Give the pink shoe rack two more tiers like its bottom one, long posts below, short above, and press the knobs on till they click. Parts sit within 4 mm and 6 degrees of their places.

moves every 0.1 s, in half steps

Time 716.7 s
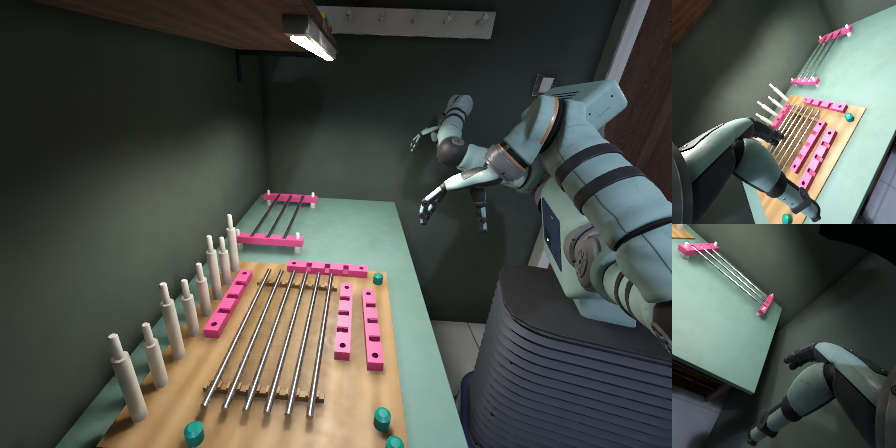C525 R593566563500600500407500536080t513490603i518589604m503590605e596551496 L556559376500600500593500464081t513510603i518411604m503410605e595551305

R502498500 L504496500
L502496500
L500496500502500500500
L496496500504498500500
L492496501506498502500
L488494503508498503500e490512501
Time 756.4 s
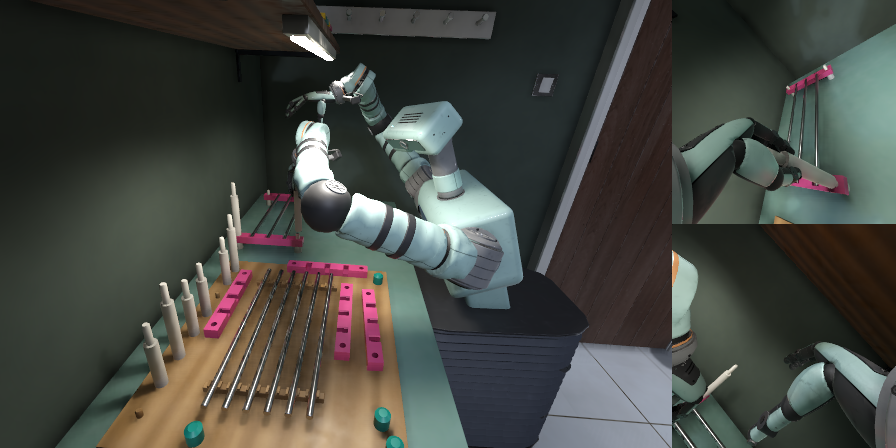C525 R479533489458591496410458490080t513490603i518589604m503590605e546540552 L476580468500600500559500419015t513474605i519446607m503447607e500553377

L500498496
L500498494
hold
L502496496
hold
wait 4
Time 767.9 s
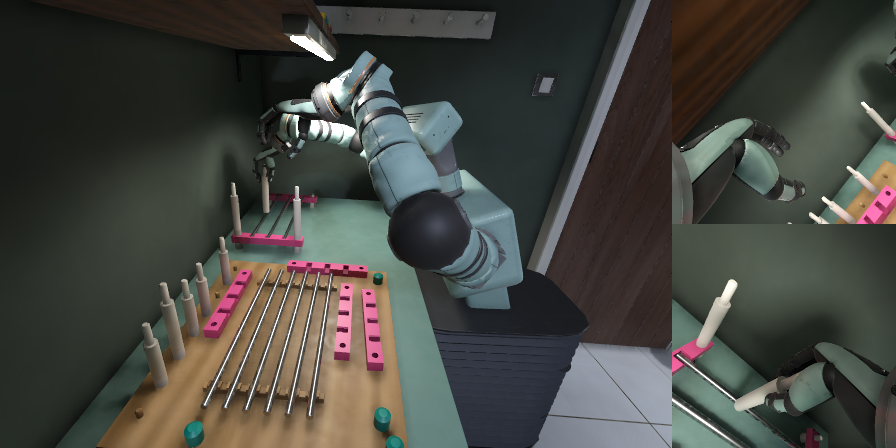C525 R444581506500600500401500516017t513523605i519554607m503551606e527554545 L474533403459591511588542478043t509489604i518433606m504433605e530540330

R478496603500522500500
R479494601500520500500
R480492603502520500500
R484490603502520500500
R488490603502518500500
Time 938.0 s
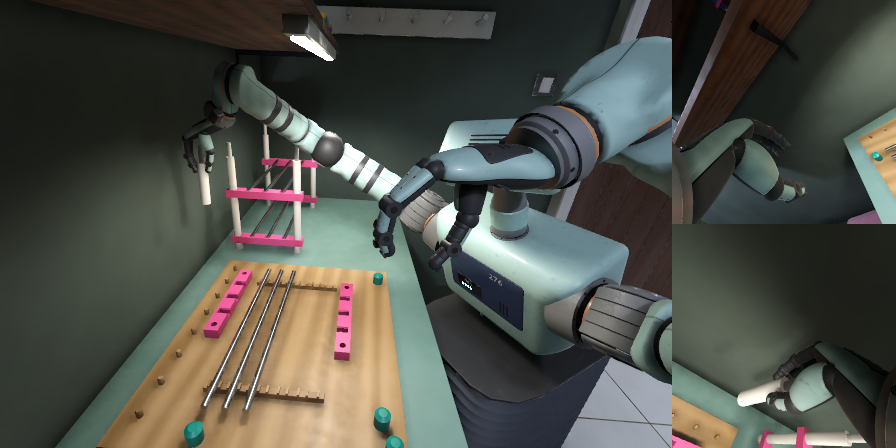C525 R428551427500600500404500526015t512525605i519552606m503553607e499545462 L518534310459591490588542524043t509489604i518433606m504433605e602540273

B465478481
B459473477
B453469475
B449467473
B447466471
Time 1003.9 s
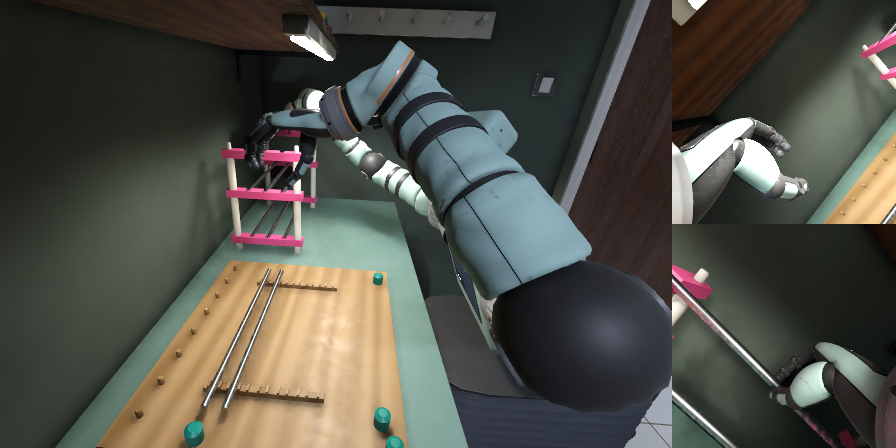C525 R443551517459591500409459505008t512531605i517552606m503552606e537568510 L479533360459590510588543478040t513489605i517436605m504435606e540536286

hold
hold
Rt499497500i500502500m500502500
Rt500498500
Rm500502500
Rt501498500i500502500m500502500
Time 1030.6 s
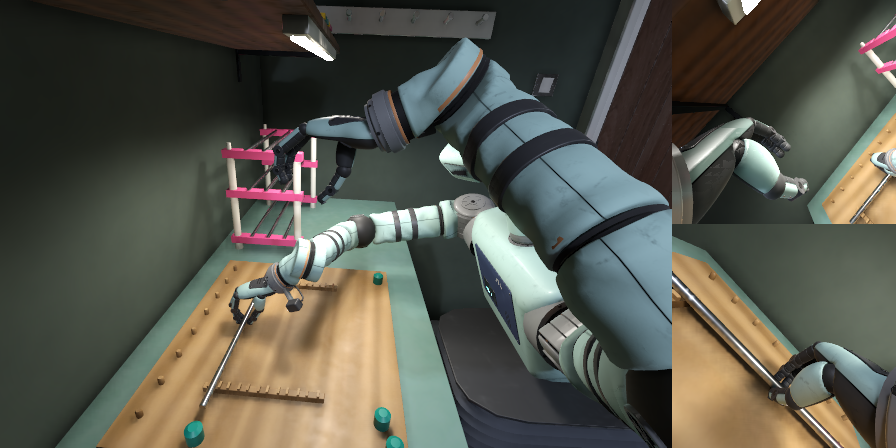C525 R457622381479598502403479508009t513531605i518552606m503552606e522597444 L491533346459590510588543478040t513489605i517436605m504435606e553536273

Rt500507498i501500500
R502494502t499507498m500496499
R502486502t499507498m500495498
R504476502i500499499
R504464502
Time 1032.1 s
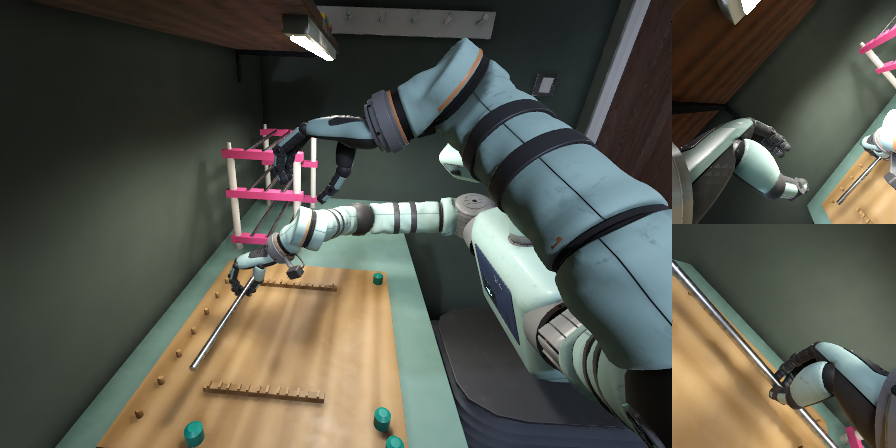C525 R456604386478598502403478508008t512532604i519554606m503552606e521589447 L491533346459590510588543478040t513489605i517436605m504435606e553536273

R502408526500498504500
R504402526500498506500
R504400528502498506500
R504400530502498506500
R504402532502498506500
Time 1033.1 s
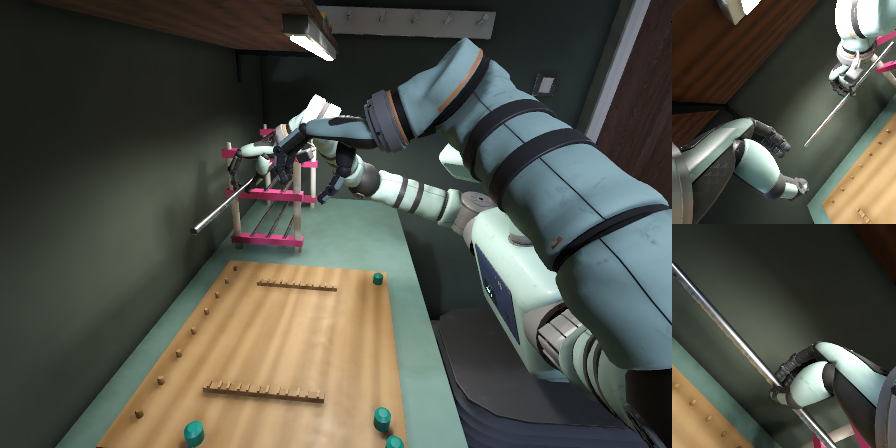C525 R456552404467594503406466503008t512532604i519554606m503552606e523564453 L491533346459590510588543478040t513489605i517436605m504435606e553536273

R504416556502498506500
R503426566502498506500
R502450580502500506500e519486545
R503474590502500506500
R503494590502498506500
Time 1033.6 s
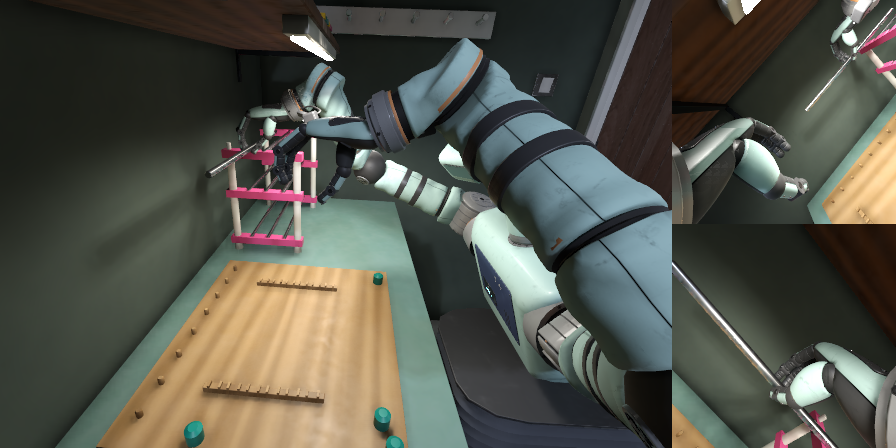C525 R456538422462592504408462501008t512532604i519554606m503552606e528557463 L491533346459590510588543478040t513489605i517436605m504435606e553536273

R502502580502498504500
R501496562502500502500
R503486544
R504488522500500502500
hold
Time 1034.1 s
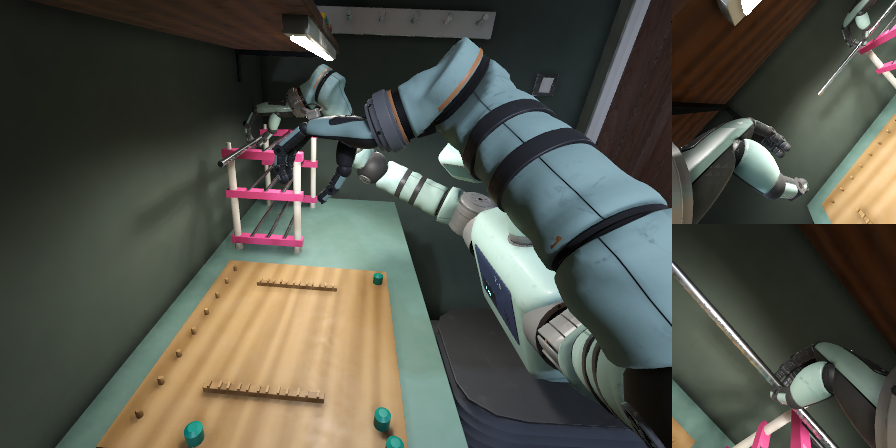C525 R455537437459591504409459500008t512532604i519554606m503552606e531560472 L492533346458590510588543478040t513489605i517436605m504435606e553536273

hold
hold
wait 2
R504498498
hold
hold
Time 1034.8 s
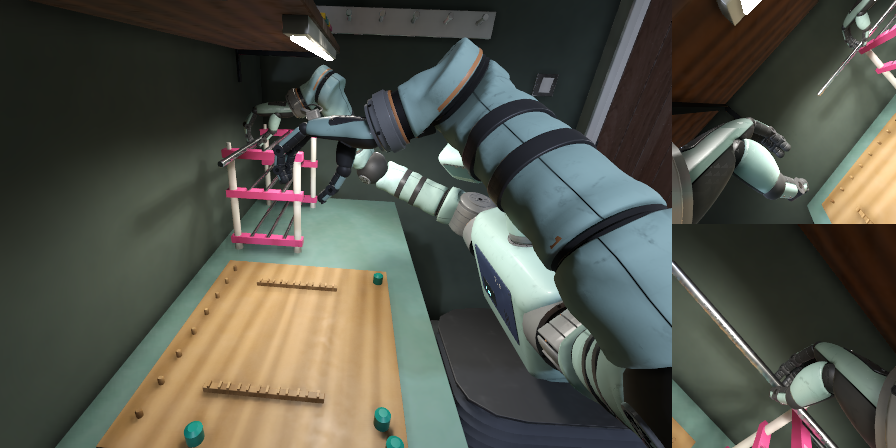C525 R455538437459591504409459500008t512532604i519554606m503552606e531560472 L491533346459590510588543478040t513489605i517436605m504435606e553536273

R502496500
hold
B500497500
B499490500
B497479500
B496467499
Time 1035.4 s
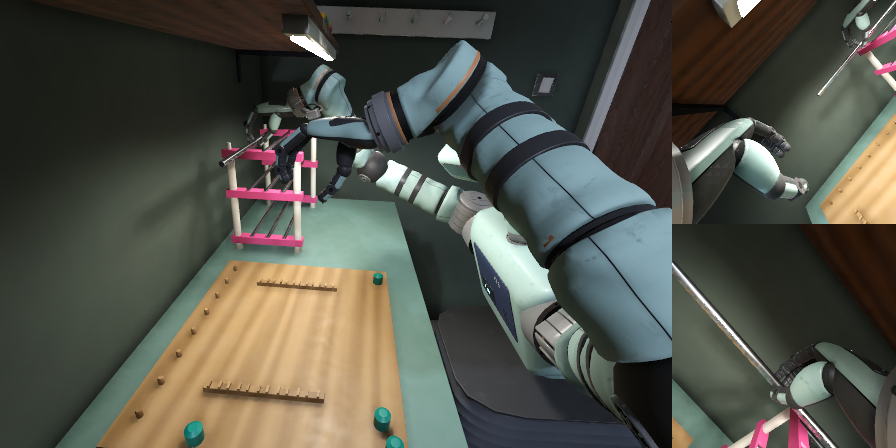C525 R456538440460591504409460500008t512532604i519554606m503552606e532560477 L492533349459590511588543479040t513489605i517436605m504435606e554536278

B495457499
B494449499
B493443498
B493439498
B493437499
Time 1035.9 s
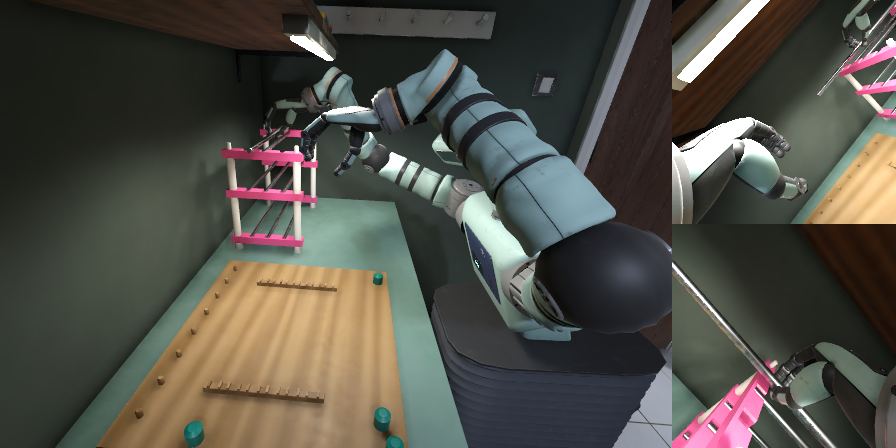C525 R461538468459591504409459500008t512532604i519554606m503552606e538560506 L497533376459590510588543478040t513489605i517436605m504435606e559536307

B493436499
B493438498
B493443498
B494449498
B495457499
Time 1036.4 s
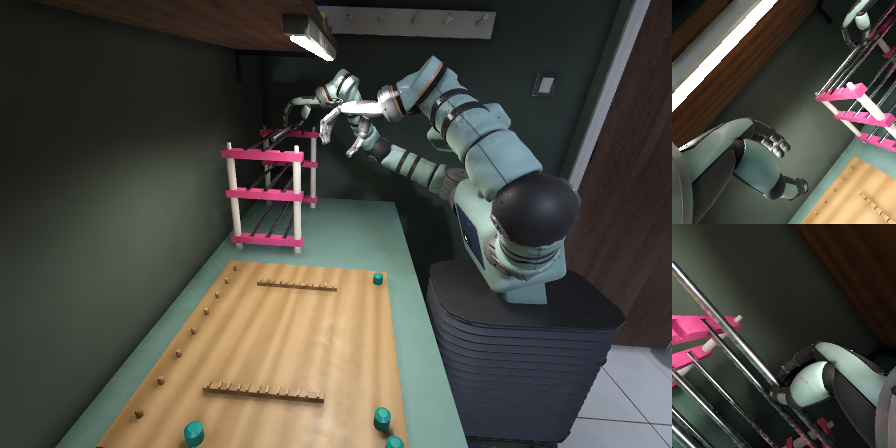C525 R468538506459591504409459501008t512532604i519554606m503552606e544560539 L504533414459590510588543477040t513489605i517436605m504435606e564536340

B496467499
B498478499
B499489500
hold
hold
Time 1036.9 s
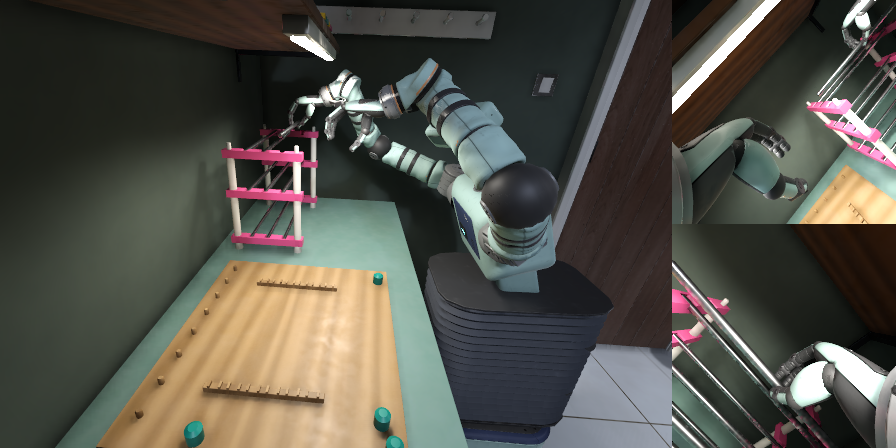C525 R470538516460591504409459501008t512532604i519554606m503552606e546560550 L505533424459590510588543477040t513489605i517436605m504435606e566536350

hold
hold
R504498504
R500506504
R498514502500498500500
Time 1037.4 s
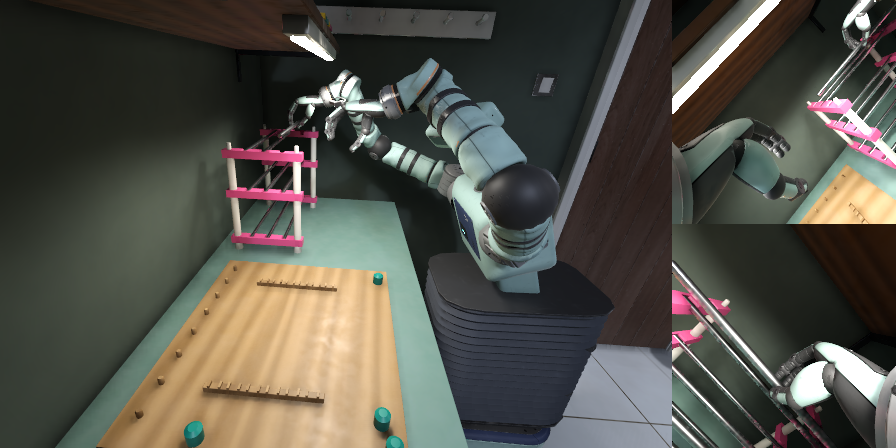C525 R470539516459591504409459501008t512532604i519554606m503552606e546560550 L505533424459590511588543477040t513489605i517436605m504435606e566536350

R498514500
R500510502
R502504502
hold
hold
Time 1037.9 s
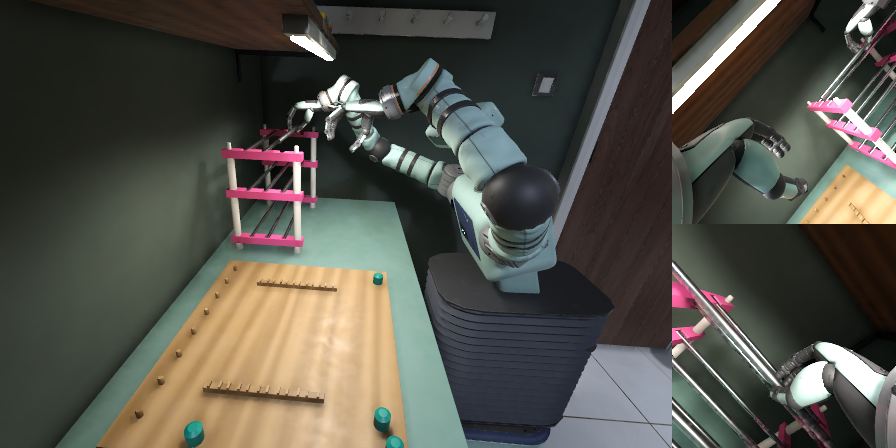C525 R469542516459591504409459500008t512532604i519554606m503552606e546563551 L505533424459590511588543477040t513489605i517436605m504435606e566536350

hold
hold
R504504498
R504512498
R504518498500498500500
R504522498
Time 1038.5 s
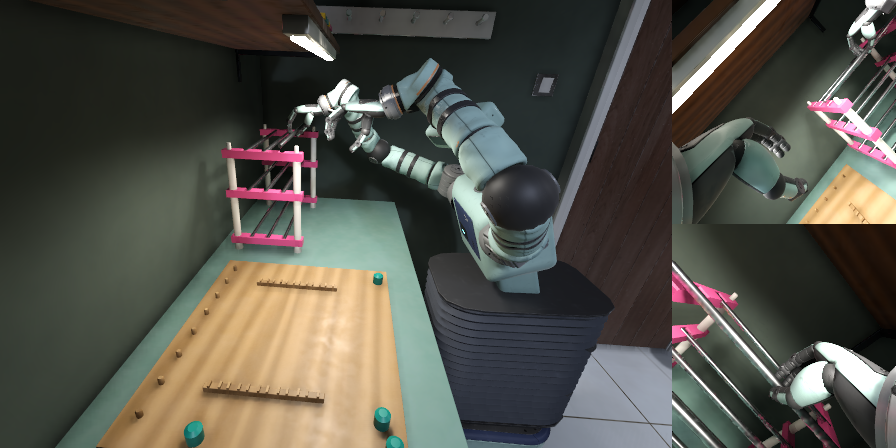C525 R469545516459591504409459500008t512532604i519554606m503552606e547565552 L505533424459590511588543477040t513489605i517436605m504435606e566536350

R504516498498498500500
R504508498
R504508498500498500500
R504510498
R502510500
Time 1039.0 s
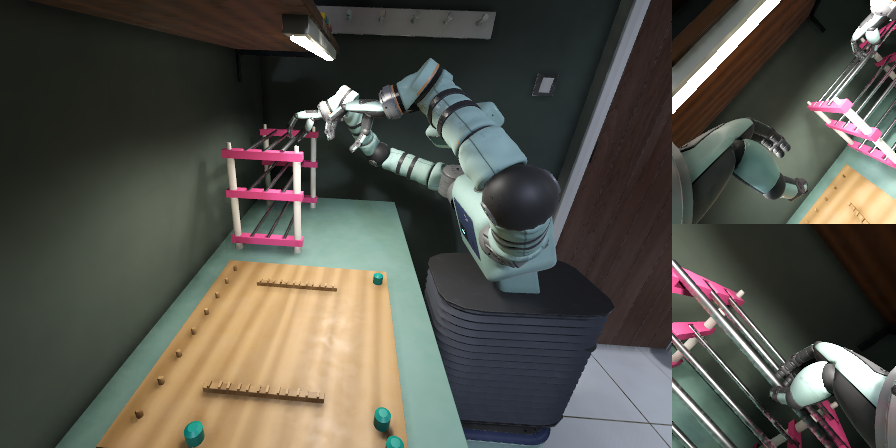C525 R470549515459591503409459499008t512532604i519554606m503552606e547568554 L505533424459590511588543477040t513489605i517436605m504435606e566536350

R502506502
hold
R504498500
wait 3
R502502500
R502506500
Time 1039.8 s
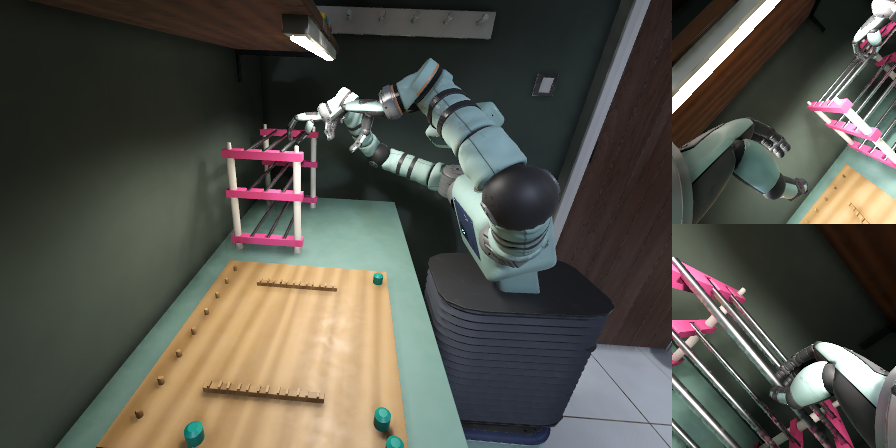C525 R469551515460591503409460499008t512532604i519554606m503552606e547569555 L505533424459590511588543477040t513489605i517436605m504435606e566536350

R504504500
hold
hold
hold
Rt499498500i500502500m500502500
Rt500499499
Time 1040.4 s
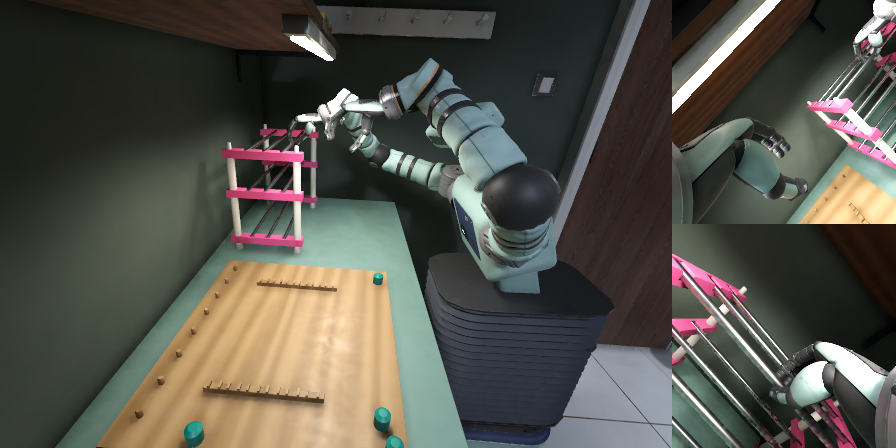C525 R470552515460591503409460499010t512532604i519555606m503554606e547569555 L505533424459590511588543477040t513489605i517436605m504435606e566536350

Rt501498500i500502500m500502500
Rm500502500
Rt499496500i500499500m500502500
Rt498496500i500499500m500501500
Rt498496500
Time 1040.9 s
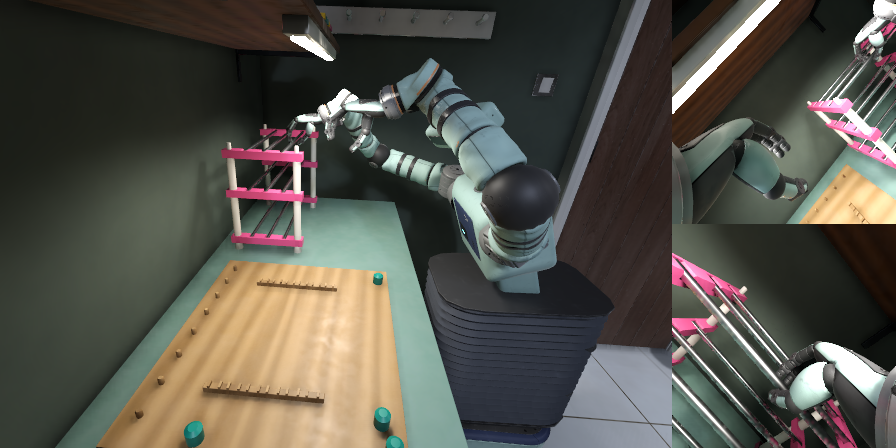C525 R470552515460591503409460499015t512528604i519556606m503556606e547570555 L505533424459590511588543477040t513489605i517436605m504435606e566536350

Rt498495500
Rt499495500
Rt499495500
Rt499496500
hold
hold
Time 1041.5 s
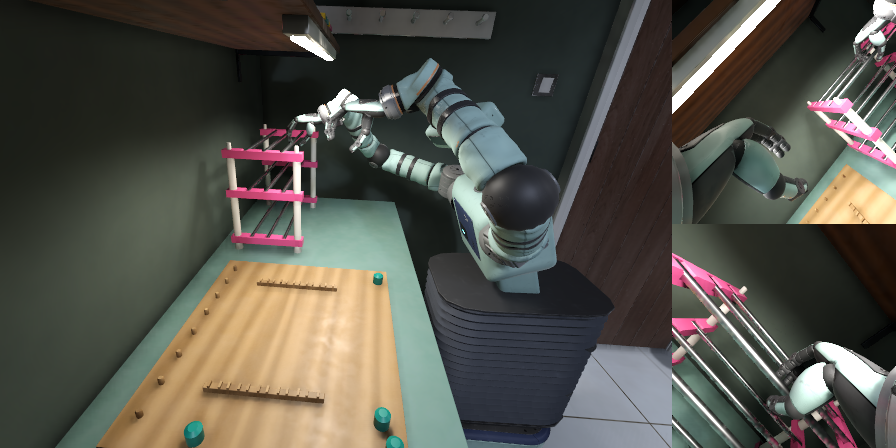C525 R470552515460591503409460499022t510522604i519556606m503556606e547570555 L505533424459590511588543477040t513489605i517436605m504435606e566536350

R502496498t500499500e511478511
Re524456522
Re530448522
Ri499501499e529448516
Re529450512 Le496502500
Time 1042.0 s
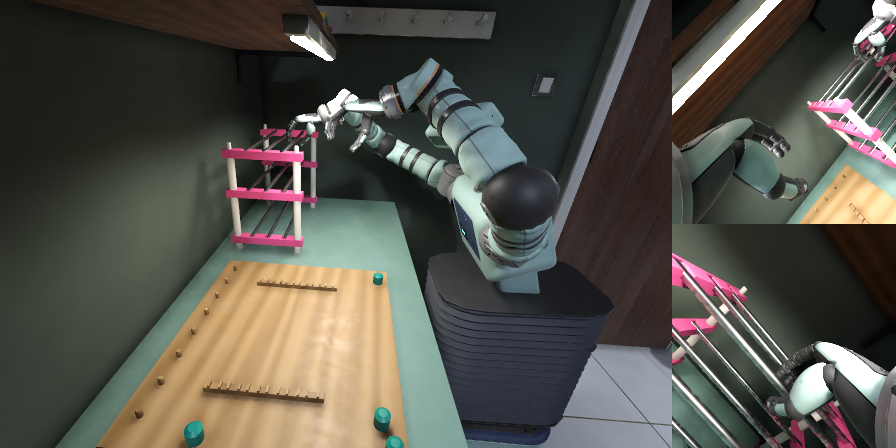C525 R470552515459591503409459499022t510521604i518556606m503556606e554558560 L506533424459590511587543477040t513489605i517436605m504435606e566536350

Ri499501500e528452506
Re528450502
Rt500499500e524456498
Re523456494
Re517468493
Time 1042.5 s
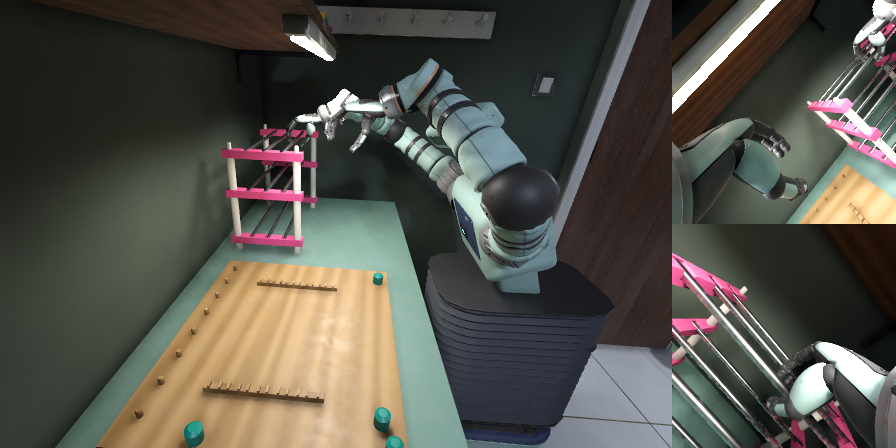C525 R469552515459591503409460499023t510521604i517557606m503556606e562545561 L505533424459590511588543477040t513489605i517436605m504435606e566536350

R504496502
hold
hold
hold
R504480498t503498501i500503500m500504500
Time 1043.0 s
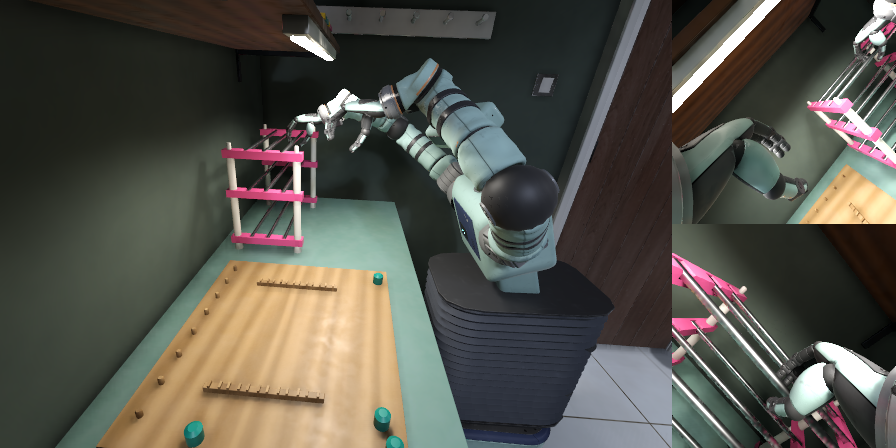C525 R470552515460591503409460499024t510520604i517557606m503556606e563543561 L505533424459590511588543477040t513489605i517436605m504435606e566536350

R506466496t503494501i500508500m500508500
R516468479498498500500
R529476460496494498500
R544494441494490494500
R555512428493488491500
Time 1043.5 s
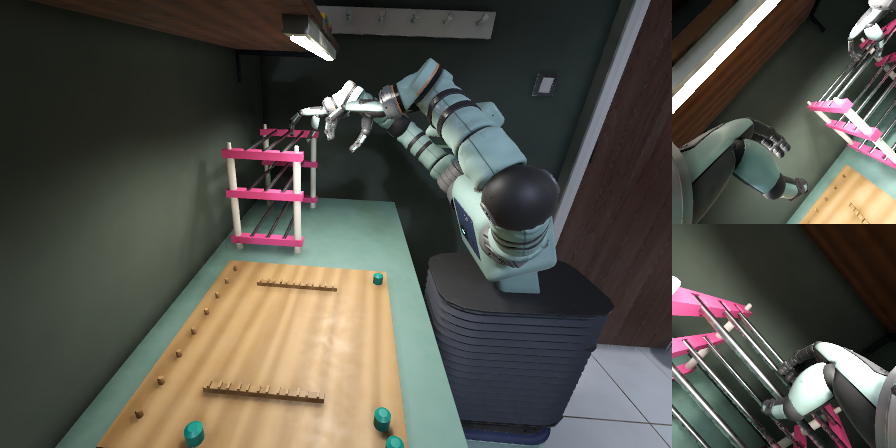C525 R476546507462592499408462496037t513515605i517565606m503564606e564540559 L505533424459590511588543477040t513489605i517436605m504435606e566536350

R558522424493484491500
R558528422491482489500
R556534424489482487500
R554538426489480487500e492502493
R553540428487478487500e490504493
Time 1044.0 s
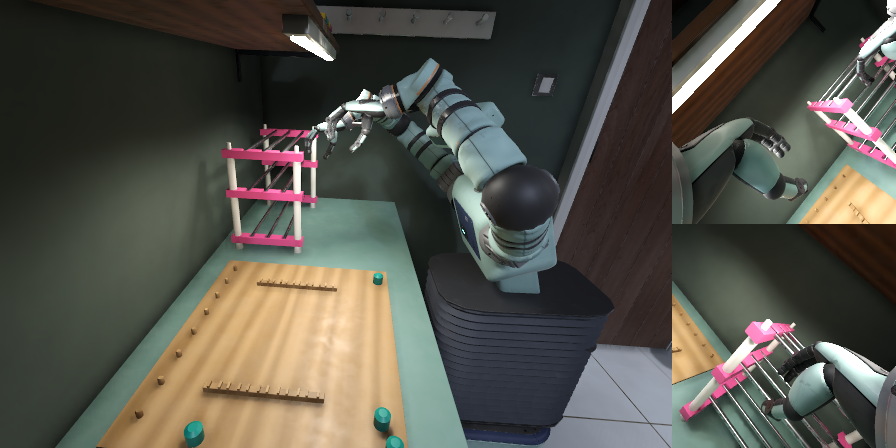C525 R490554487471595487406469485037t513515605i517565606m503564606e563539558 L505533424459590511588543477040t513489605i517436605m504435606e566536350

R553542428487476485500
R551544430487476485500
R549548431487476485500
R549552431487476485500
R549554433485476485500
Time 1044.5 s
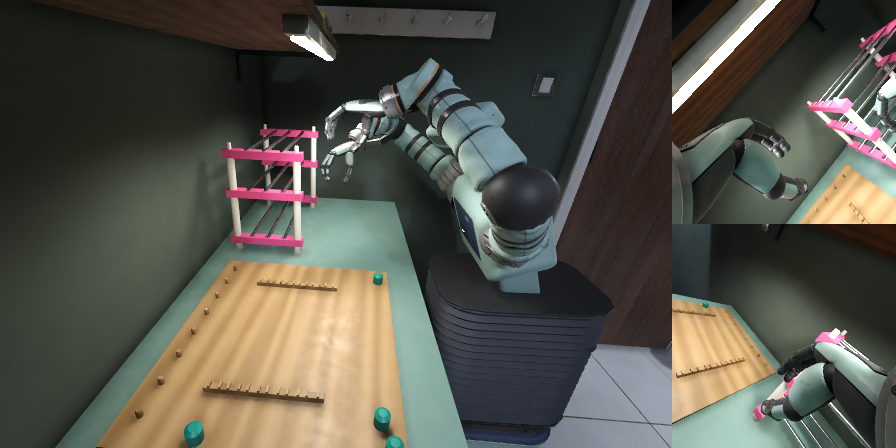C525 R506569465490595470408480466037t513515605i517565606m503564606e559542555 L505533424459590511588543477040t513489605i517436605m504435606e566536350

R549556435485476485500
R547558437487478487500
R545560437487478487500
R545562437487478487500
R545562437489480487500
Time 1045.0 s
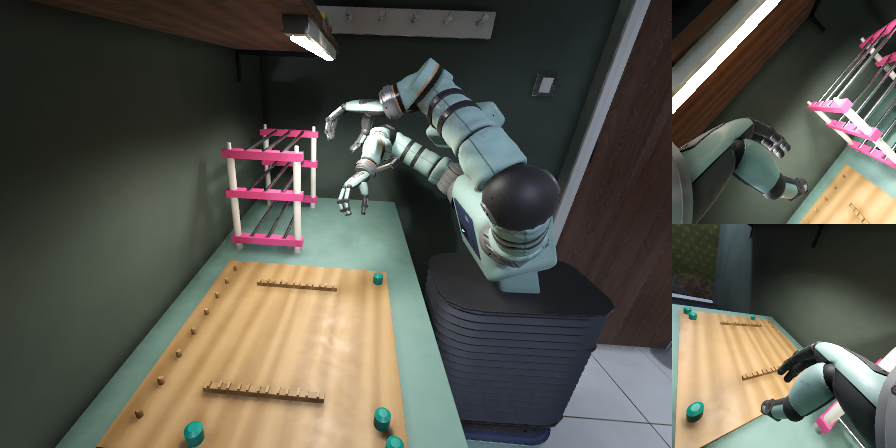C525 R519587447511590459415486448037t513515605i517565606m503564606e550552550 L505533424459590511588543477040t513489605i517436605m504435606e566536350

R545562437489482489500e465542463
R545562437489482489500
R545558439491484491500
R540550445492488493500
R533540456494492494500
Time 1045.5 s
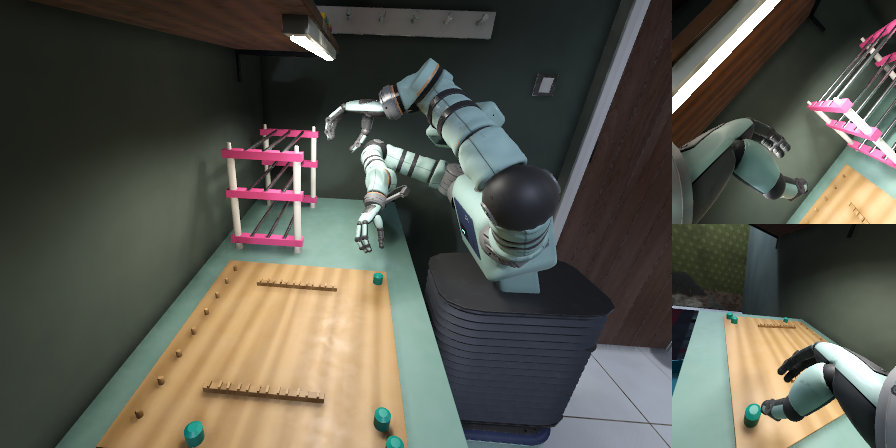C525 R531603429526585454423489437037t513515605i517565606m503564606e541564538 L505533423459590511588543477040t513489605i517436605m504435606e566536350

R522532476496494496500
R513524491
R504512498498498500500
hold
hold
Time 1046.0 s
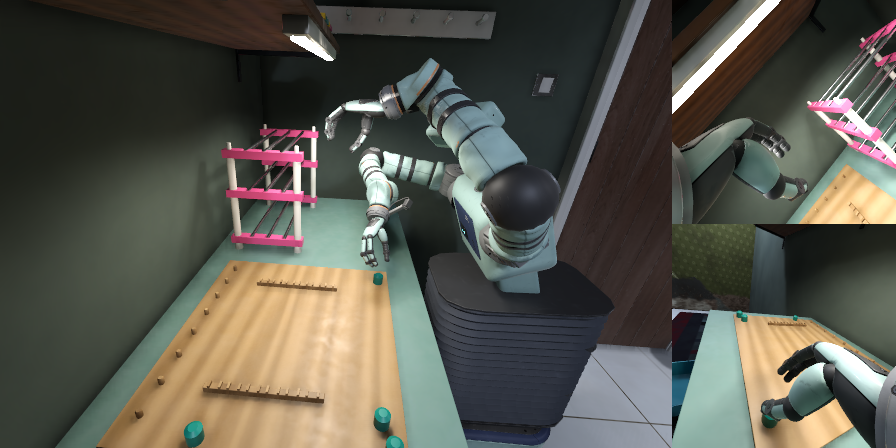C525 R534609426529583453425490435037t513515605i517565606m503564606e539570535 L505533423459590511588543477040t513489605i517436605m504435606e566536350

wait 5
R502498504
hold
hold
hold
R504512502
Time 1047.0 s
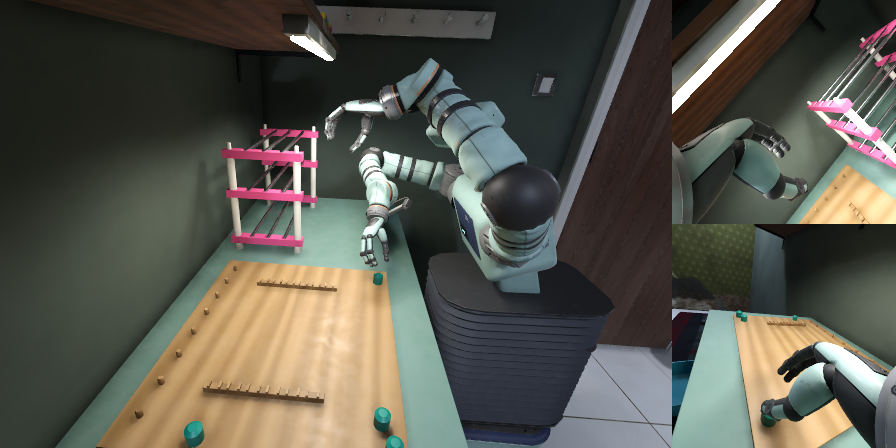C525 R534609426529583453425490435037t513515605i517565606m503564606e539570536 L505533423459590511588543477040t513489605i517436605m504435606e566536350

R504528502
R502540502
R502544502
R504536502
R504524502
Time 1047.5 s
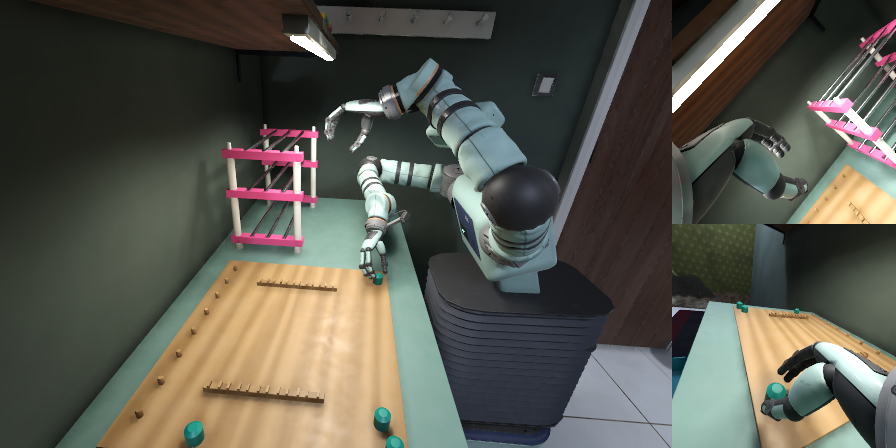C525 R534620426529583453425490435037t513515605i517565606m503564606e538578536 L505533423459590511588543477040t513489605i517436605m504435606e566536350

R504512502
hold
hold
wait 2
Rt501507500i501497501m500497501
hold
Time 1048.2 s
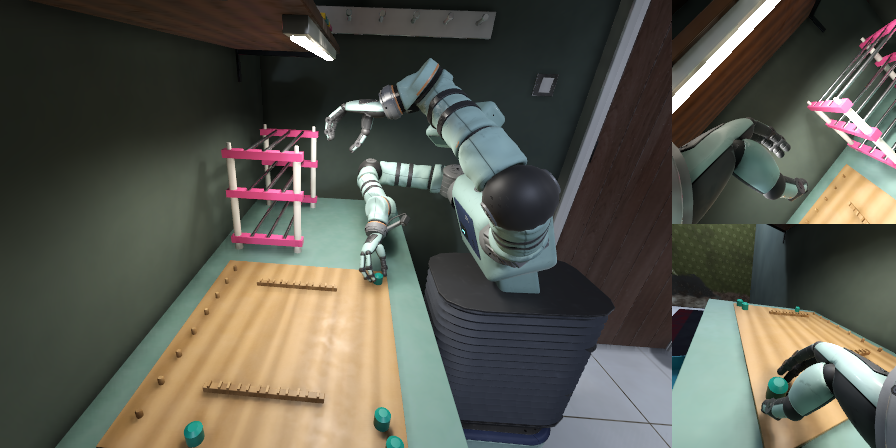C525 R534622426529583453425490435034t513517605i518564606m503563606e538580536 L505533423459590511588543477040t513489605i517436605m504435606e566536350

Rt501507500
Rt501507500i501497501m500497501
Rm500497501
Ri500497500m500496500
Ri499495500m500495500
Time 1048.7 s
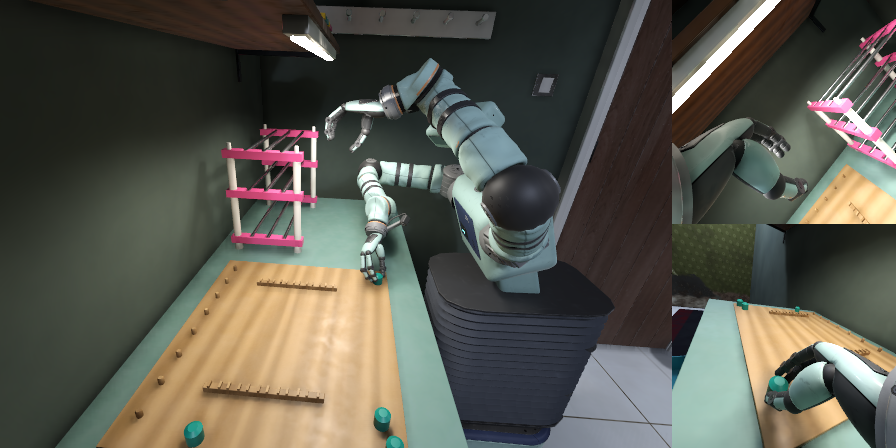C525 R534622426529583453425490435023t514525605i519561607m503559608e538580536 L505533423459590511588543477040t513489605i517436605m504435606e566536350

Rt500502499m500495499
Rt499501500i500495500m500495499
Ri500494499m500495498
Rt498503499
Rt498504499
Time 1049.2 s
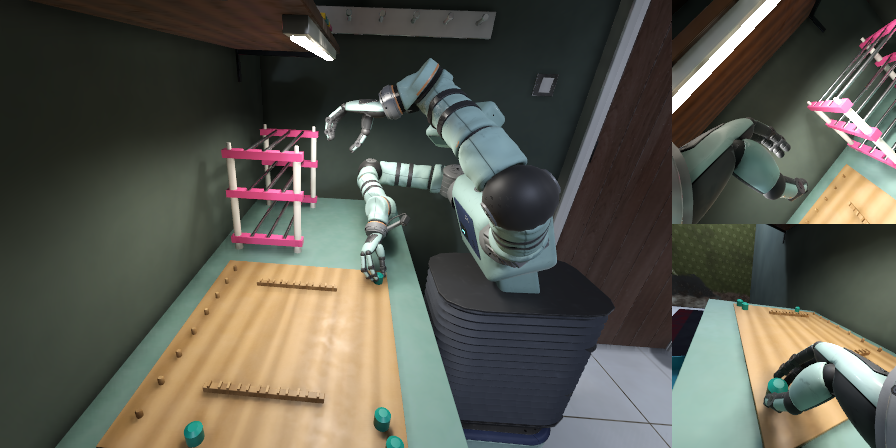C525 R534622426529583453425490435020t514522606i519556607m503555607e538580536 L505533423459590511588543477040t513489605i517436605m504435606e566536350

R502494500t498505499
R502480500t499507498
R502464504
R497450518500504502500
R490442533500510500500
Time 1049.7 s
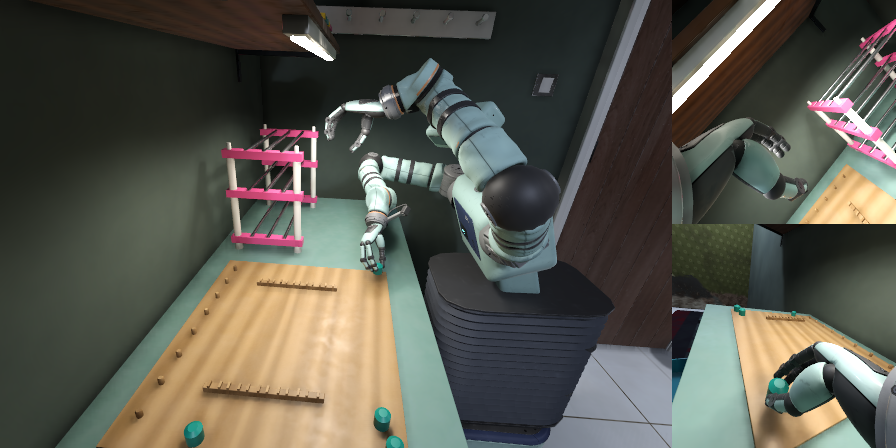C525 R533614429528584453424489436020t512523605i519555607m503555607e539575538 L505533423459590511588543477040t513489605i517436605m504435606e566536350

R480436555500514500500e524446550
R472434574500518500500
R470436582500522500500
R470438584500524500500
R470442586500526500500
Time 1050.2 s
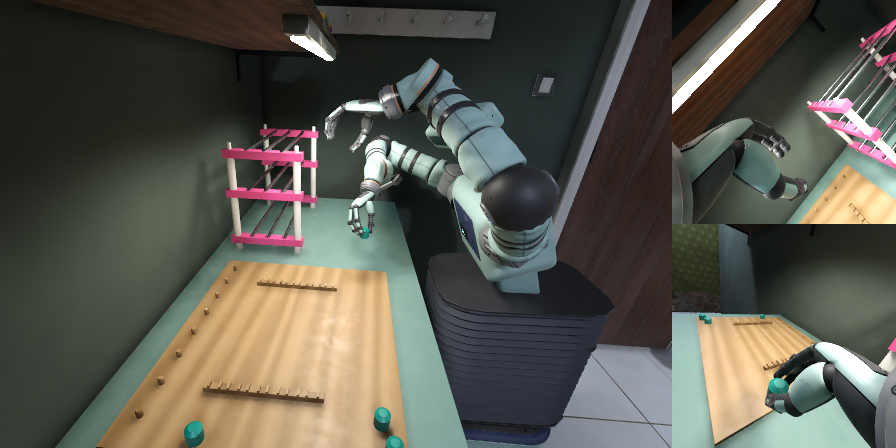C525 R524597449518583448412489453020t512523605i519555607m503555607e549561555 L505533424459590511588543477040t513489605i517436605m504435606e566536350

R468442586500528500500
R468442584502530500500
R468442584502532500500
R468442586500532500500
R470442586500532500500
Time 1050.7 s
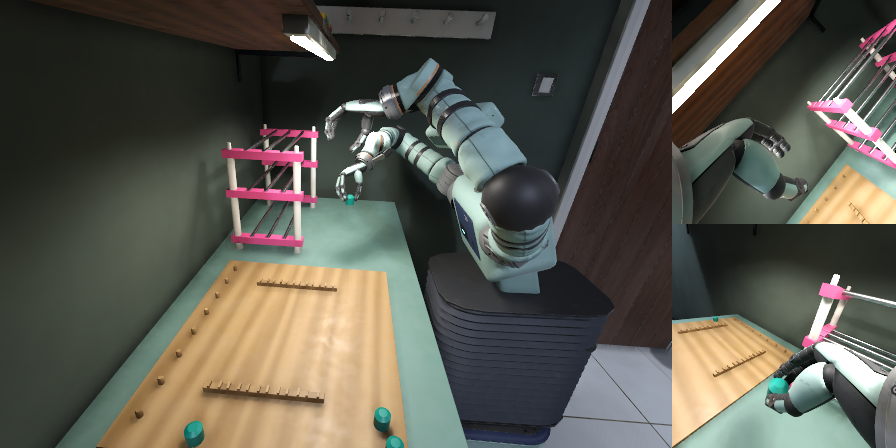C525 R514581473502583444402489481020t512523605i519555607m503555607e564554569 L505533424459590511588543477040t513489605i517436605m504435606e566536350

R470442584502534500500
R468442582502534500500e541480519
R468442582500534500500e537482515
R468442582500532500500
R468440582502532500500
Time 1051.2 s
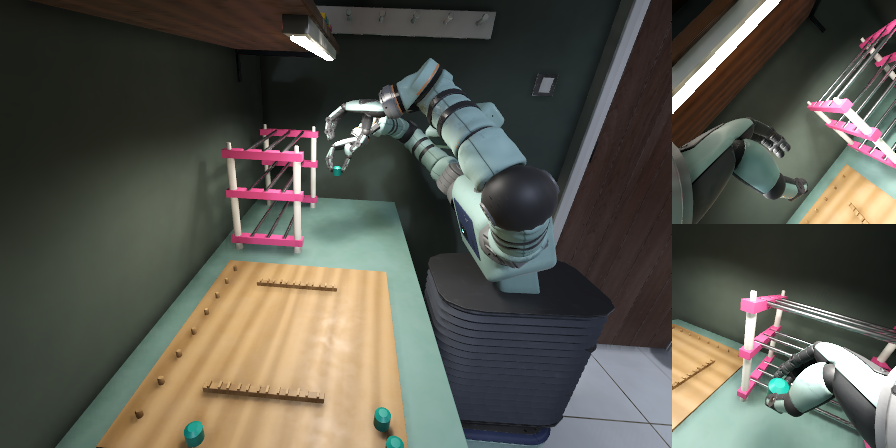C525 R504566496485583447401490512020t512523605i519555607m503555607e576549575 L505533424459590511588543477040t513489605i517436605m504435606e566537350

R468440582502532500500
R470440582502530502500
R470440582500528502500
R468438582500528500500
R468440578502526500500
